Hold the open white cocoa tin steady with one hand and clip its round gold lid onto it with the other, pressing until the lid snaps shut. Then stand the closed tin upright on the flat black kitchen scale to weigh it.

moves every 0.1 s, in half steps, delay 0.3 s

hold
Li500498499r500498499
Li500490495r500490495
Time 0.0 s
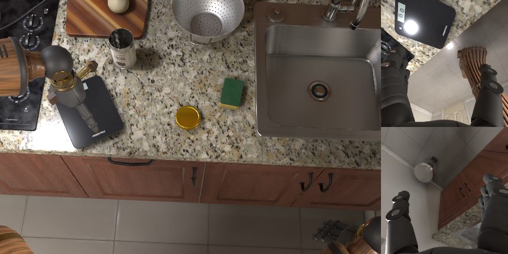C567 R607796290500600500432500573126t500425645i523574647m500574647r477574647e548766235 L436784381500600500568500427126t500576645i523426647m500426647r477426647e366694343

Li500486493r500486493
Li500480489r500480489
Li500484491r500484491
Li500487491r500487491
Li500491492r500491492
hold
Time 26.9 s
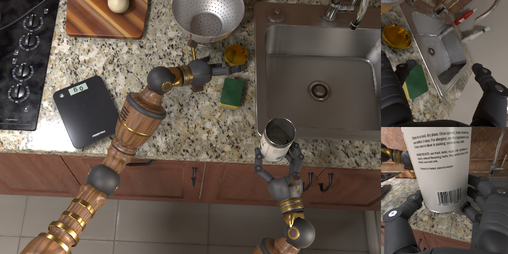C567 R570802359478500598598500522070t500456645i523543647m500544647r477519643e534847248 L541804426585534539551428453102t500561645i523400631m500441647r477397629e449832345

Re504510505 L497498499e503508503
Le503506503
Re503506503 Le503504501
Re503506503 Le503504501
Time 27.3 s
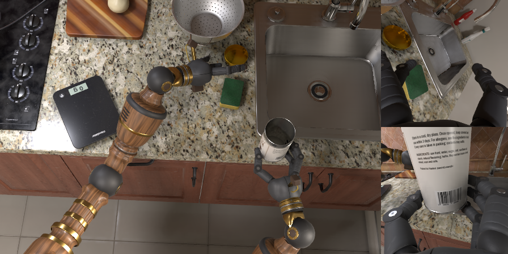C567 R570802360478500598598500522070t500456645i523543647m500544647r477519643e535849249 L541804426585534540551428453102t500561645i523400631m500441647r477397629e451834346

R499500498
Re503504501 Le503504501
hold
Rt500532493i500473495
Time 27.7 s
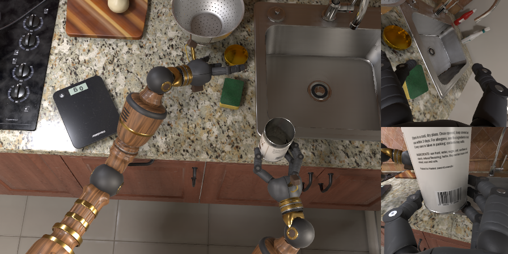C567 R569802360478500598598500522070t500456645i523543647m500544647r477519643e536851250 L541804426585534540551428453102t500561645i523400631m500441647r477397629e451835346

hold
hold
L508504506504498499500
L517510513508498497500
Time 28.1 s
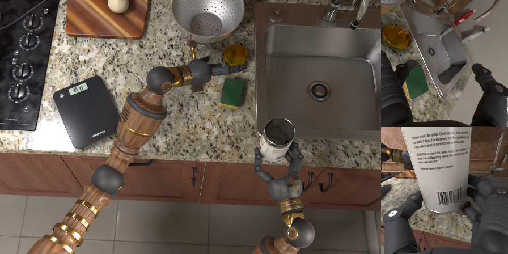C567 R569802359478500598598500522070t500456645i523543647m500544647r477519643e536852250 L541804426585534540551428453102t500561645i523400631m500441647r477397629e452835346

L528518520511496496500
L536518526514494493500
R499496498 L543522532516492490500
R498498501 L543526538516490490500
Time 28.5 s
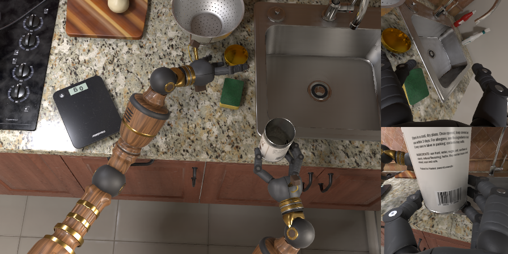C567 R570802359478500598598500522070t500456645i523543647m500544647r477519643e536852250 L543806428585532542550429451102t500561645i523400631m500441647r477397629e453835346

L542526536516490490500
R498498501 L538522531515488488500
L529514524513488487500
L519510517509490489500
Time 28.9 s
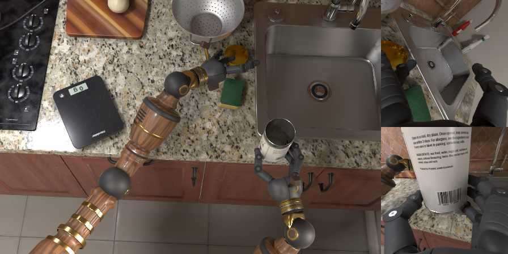C567 R570802359478500598598500522070t500456645i523543647m500544647r477519643e536852250 L553811436584521550549432445102t500561645i523400631m500441647r477397629e457834343

L509506514504492486500
L503502514499492484500
L498502518493492481500
L494500519489492481500
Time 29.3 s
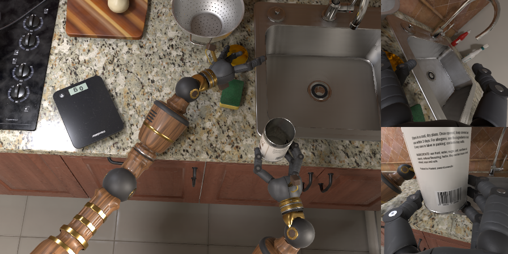C567 R570802360478500598598500522070t500456645i523543647m500544647r477519643e536852250 L558814442582510557547432444102t500561645i523400631m500441647r477397629e461831342

L489502523484492478500
L488502525481492477500
L488504525482492479500
L490504520486490484500
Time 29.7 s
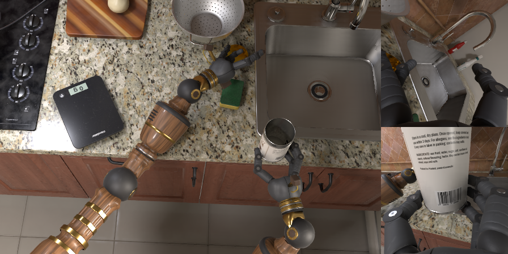C567 R570802359478500598598500522070t500456645i523543647m500544647r477519643e536852250 L558815446579502561540423451102t500561645i523400631m500441647r477397629e462830342

L494504513492492490500
L499498503
hold
hold
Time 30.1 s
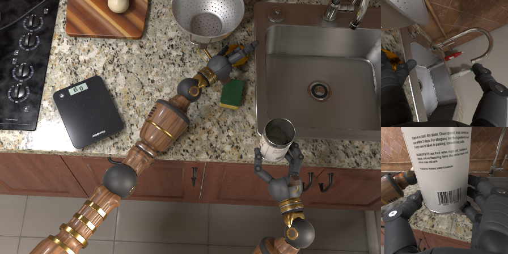C567 R570802359478500598598500522070t500456645i523543647m500544647r477519643e536852250 L555816451575498566531412463102t500561645i523400631m500441647r477397629e462825343

hold
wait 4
L491496499496502501500
L483496500492504503500
L477498500491502503500
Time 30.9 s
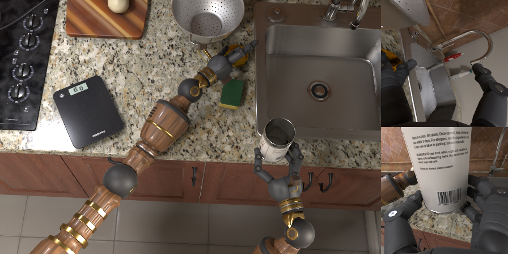C567 R570802359478500598598500522070t500456645i523543647m500544647r477519643e536852250 L556816451574498567530412463102t500561645i523400631m500441647r477397629e462824343

R497496499 L472498499491500503500
L472498499491500505500
R501498497 L477500500489500506500
R501498497 L482502498490500508500
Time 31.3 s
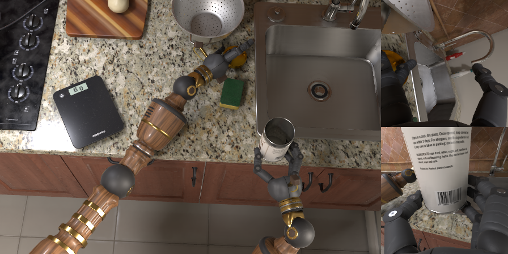C567 R569802360478500597597500522070t500456645i523543647m500544647r477519643e536852250 L552816451575503566532411468102t500561645i523400631m500441647r477398629e460828343

L479500495493502509500
L471500491493506511500
L467502490493510515500
L466502486491514518500
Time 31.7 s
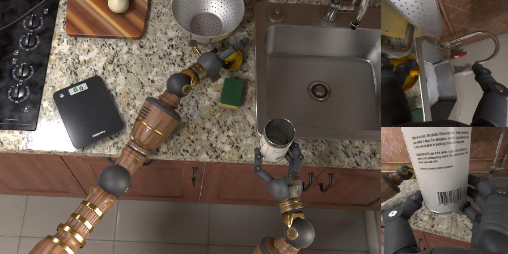C567 R570802359478500598598500522070t500456645i523543647m500544647r477519643e536852250 L547817451575512565536410475102t500561645i523400631m500441647r477398630e457831344

L466502480491516518500
L467506471490518520500
L469506464490518520500
L473506459490520520500
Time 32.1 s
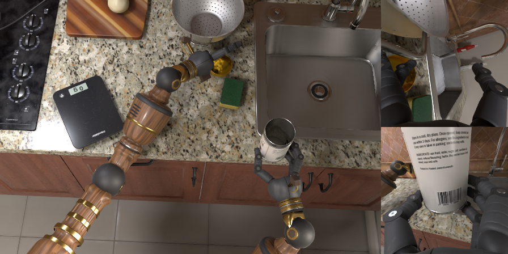C567 R570802359478500598598500522070t500456645i523543647m500544647r477519643e536852250 L540818449578524558544413477102t500561645i523400631m500441647r477398629e453833346

L476506455491520522500
L480506454491518522500
L484506453492516520500
L486506452492516520500
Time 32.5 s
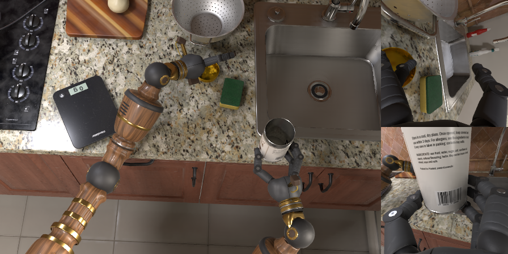C567 R569802359478500598598500522070t500456645i523543647m500544647r477519643e536852250 L534820440580540545554419476102t500561645i523400631m500441647r477398629e448835348

L487508451492516520500
L487508451493514517500
L488508453495512516500
L490506459496510514500
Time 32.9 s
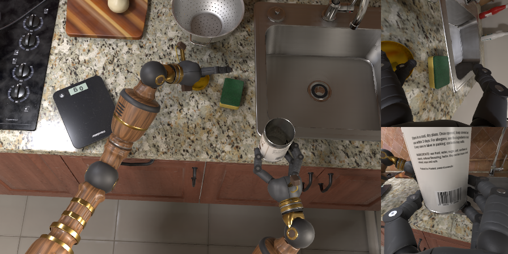C567 R569802359478500598598500522070t500456645i523543647m500544647r477519643e536852250 L530822430577555533563427474102t500561645i523400631m500441647r477398629e447835349

L492504465496508512500
L493504473497506510500
L493502481498504507500
L496500489
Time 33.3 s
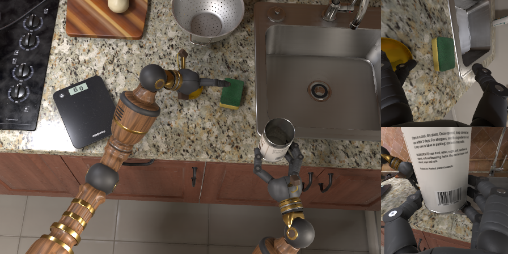C567 R569802359478500598598500522070t500456645i523543647m500544647r477519643e536852250 L528824420573564524569433471102t500561645i523400631m500441647r477398629e447837348

hold
hold
hold
hold
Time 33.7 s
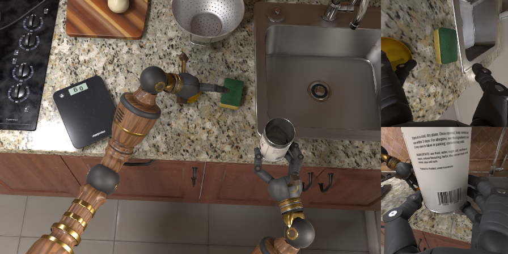C567 R570802360478500598598500522070t500456645i523543647m500544647r477519643e536852250 L527825417570567522571436470102t500561645i523400631m500441647r477398629e448838347

L500498500
L499492504
L499478509
L498464507496494499500
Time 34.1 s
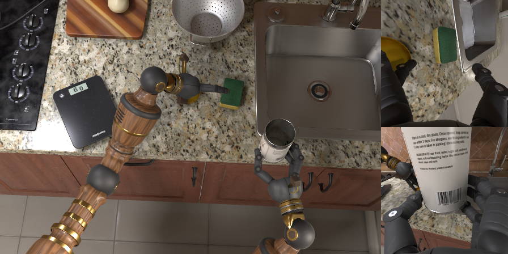C567 R570802359478500598598500522070t500456645i523543647m500544647r477519643e536852250 L528825416571567522571436470102t500561645i523400631m500441647r477398629e448837347

L497458503486482496500
L489462504474468492500
L477476506465456491500
R499498498 L473490507461452490500
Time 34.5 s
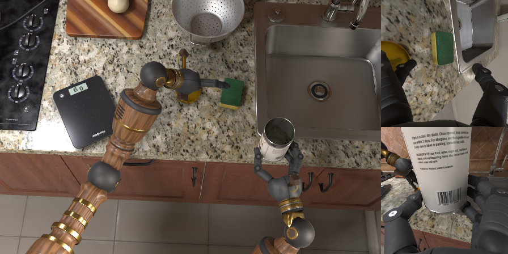C567 R569802360478500598598500522070t500456645i523543647m500544647r477519643e536851250 L527820418570568522571435474102t500561645i523400631m500441647r477398629e449833348

L474500505460450488500
L478504503460448488500
L480508503458448489500
L480506503458450489500
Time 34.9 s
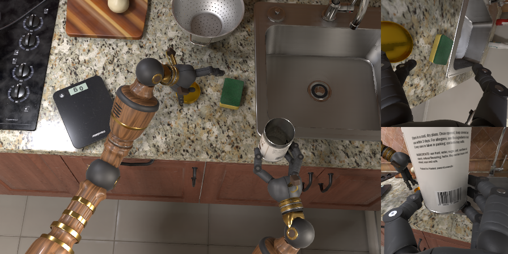C567 R569802359478500598598500522070t500456645i523543647m500544647r477519643e536852250 L523816420567569527568428516102t500561645i523400631m500441647r477398629e449831349

L480506503458450489500
L480506503460450488500
L480508503460448488500
L480508505458448489500
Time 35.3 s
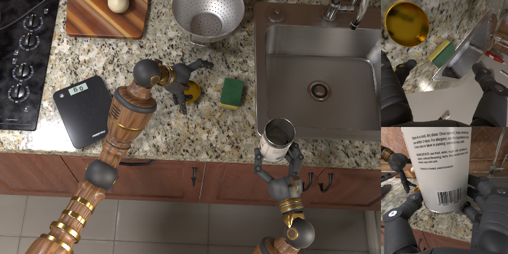C567 R570802359478500598598500522070t500456645i523543647m500544647r477519643e536852250 L518818421562573530546436561102t500561645i523400631m500441647r477398629e447832349

L480506505458450489500
L480506503458450489500
L480506503460450488500
L480508505463452490500
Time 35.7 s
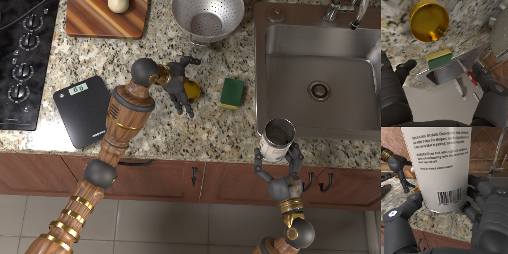C567 R570802359478500598598500522070t500456645i523543647m500544647r477519643e536852250 L514820422557577529511457590102t500561645i523400631m500441647r477398629e447832350

L482506504465456491500
L486504503472464493500
L490502501479476495500
L492500501488486496500
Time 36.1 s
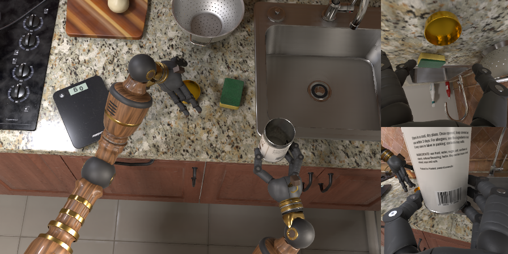C567 R570802359478500598598500522070t500456645i523543647m500544647r477519643e536852250 L510822423553580527474486595102t500561645i523400631m500441647r477398629e445830351

R497494497 L493496498495494498500
R499496498
R504498499
L504500499
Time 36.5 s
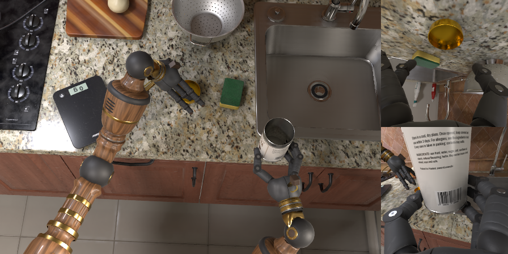C567 R569802360478500597597500522070t500456645i523543647m500544647r477519643e536852250 L507822423552582524458500591102t500561645i523400631m500441647r477398629e444829351

hold
hold
hold
R499498498
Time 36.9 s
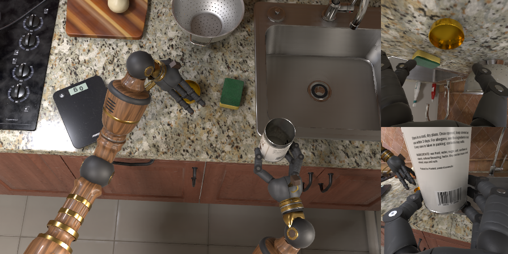C567 R570802359478500598598500522070t500456645i523543647m500544647r477519643e536852250 L508823423552582524458500591102t500561645i523400631m500441647r477398629e445829351

R497498499 L494500500
hold
L497498499
hold
hold
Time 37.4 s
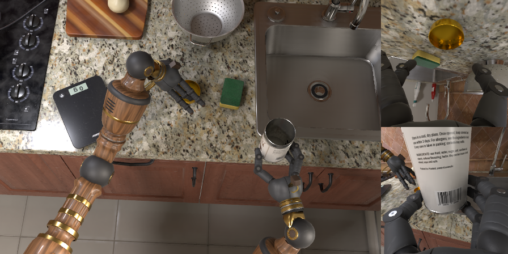C567 R570802359478500598598500522070t500456645i523543647m500544647r477519643e536852250 L508823423552582524458500591102t500561645i523400631m500441647r477398629e444829351

hold
Re499496498 Le499500498
hold
R499498498e497494497 Le497498499
Re497492497 L499500498e495498498
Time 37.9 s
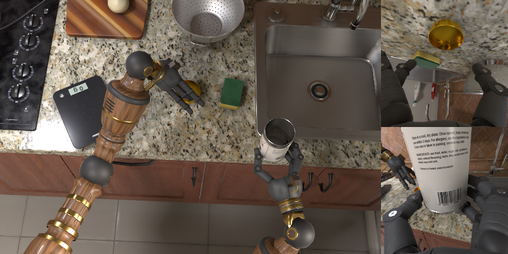C567 R569802359478500598598500522070t500456645i523543647m500544647r477519643e536852250 L508823423552582524458500591102t500561645i523400631m500441647r477398629e444829351

Re496490495 Le495496498
Re494492496 Le495496498
Re494490496 Le495496498
R497496499e494488496 Le495494498
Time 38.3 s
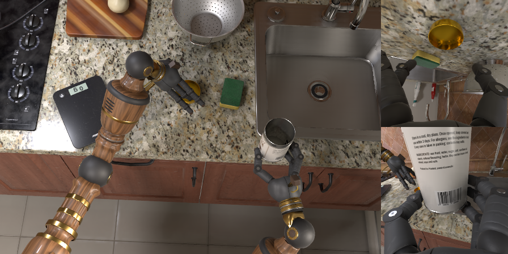C567 R570802359478500598598500522070t500456645i523543647m500544647r477519643e535850249 L508823423552582524458500591102t500561645i523400631m500441647r477398629e444828351

Re494486496 L497498499e492494496
Re492484494 L498500501e492492496
Re492484494 L498502501e490490497
Re493482492 Le490490495
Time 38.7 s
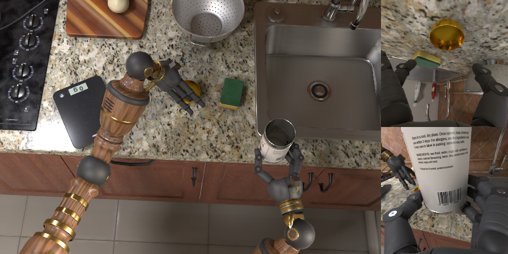C567 R570802359478500598598500522070t500456645i523543647m500544647r477519643e534848248 L508822423552582524458500591102t500561645i523400631m500441647r477398629e442827351

Re493482492 Le490488495
Re493480492 Le492486494
Re493480492 Le492486494
Re492480490 Le491484493
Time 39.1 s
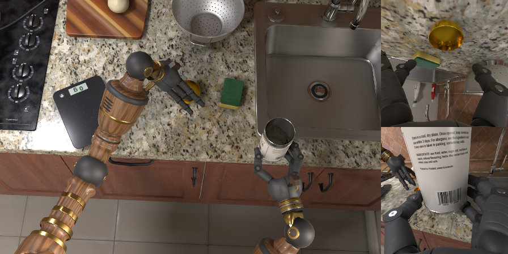C567 R570802360478500598598500522070t500456645i523543647m500544647r477519643e533845247 L508823423552582524458500591102t500561645i523400631m500441647r477398629e441825350

Re492476490 Le491484493
Re492476490 Le491482493
Re493476492 Le491482493
Re493474492 Le491482493
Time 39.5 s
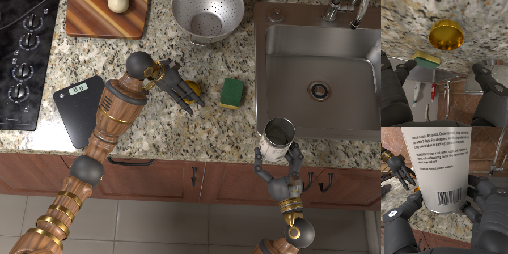C567 R570802360478500598598500522070t500456645i523543647m500544647r477519643e531840245 L508823423552582524458500591102t500561645i523400631m500441647r477398629e439822349

Re493474492 L500498500e491480493
Re493472492 Le491480493
Re495472491 Le491480493
R499498498e495472491 Le491480493
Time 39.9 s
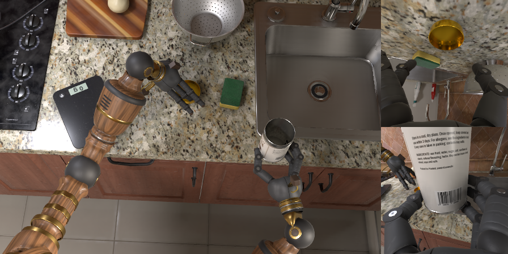C567 R570803359478500598598500522070t500456645i523543647m500544647r477519643e529835243 L508823423552582524458500591102t500561645i523400631m500441647r477398629e436818347

Re496472493 Le493480492
Re496472493 Le493480492
Re496470493 Le493478492
Re496468493 Le493476492
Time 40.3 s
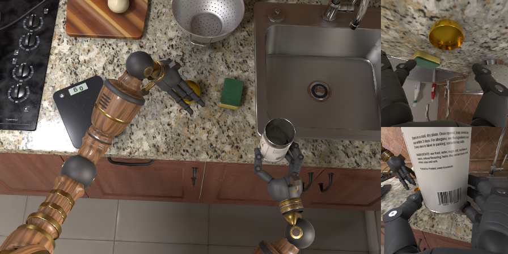C567 R570802359478500598598500522070t500456645i523543647m500544647r477519643e528829241 L508823423552582524458500591102t500561645i523400631m500441647r477398629e435813345

Re496468493 Le493476492
Re497468492 Le495476491
Re498468494 Le495476491
Re498466494 Le495474491
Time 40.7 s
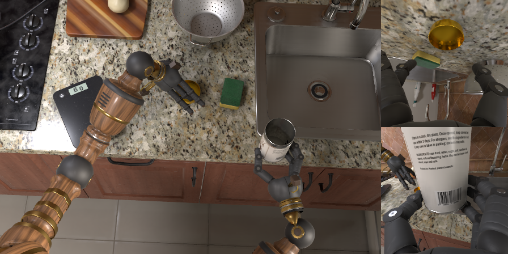C567 R570802359478500598598500522070t500456645i523543647m500544647r477519643e527822240 L508823423552582524458500591102t500561645i523400631m500441647r477398629e433809344

Re500464494 L501498497e497474491
R502498499e501464496 L502500499e497472491
Re499464496 Le499472492
Re499464496 L499498498e497472492
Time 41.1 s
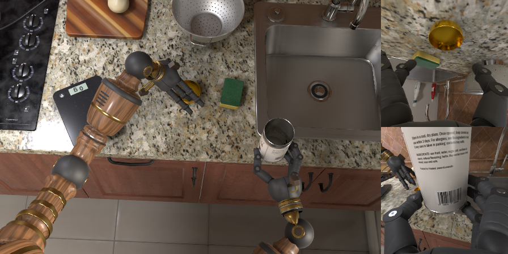C567 R569802359478500598598500522070t500456645i523543647m500544647r477519643e527815238 L507823423552582524458500591102t500561645i523400631m500441647r477398629e432803342

Re501462496 Le497472491
Re501460497 Le497470492
Re501460497 L497498499e497470492
Re504460499 Le497470492
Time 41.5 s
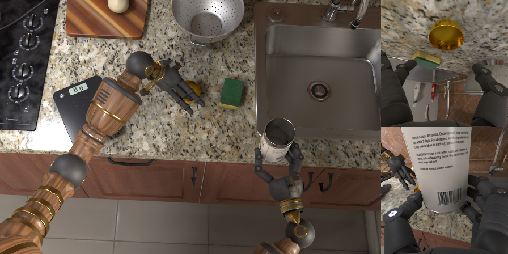C567 R570803359478500598598500522070t500456645i523543647m500544647r477519643e527807237 L508823423552582524458500591102t500561645i523400631m500441647r477398629e431797340

Re504458499 Le499470492
Re504456501 Le500468494
Re504460501 Le500470494
R499496498e504464501 Le501474496
